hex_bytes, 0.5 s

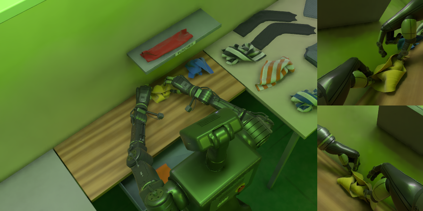R -26 1576 1155, -56 72 42, -57 -70 43, 34, tips 15 23 124, 24 71 125, 6 71 125, -10 40 66, -21 39 60. L -127 1598 1155, 11 68 73, -10 73 -67, 0, tips 15 -40 126, 24 -49 125, 7 -52 127, -10 -43 56, -22 -42 51. Base. Camera 2433, -4 83 55, 100 5 0

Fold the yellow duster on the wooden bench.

72C7FC7DB800800800A64800800800800800800800800800800800800800800800800800800800800800FFF800800800800800800800800800800800800800800800800800800
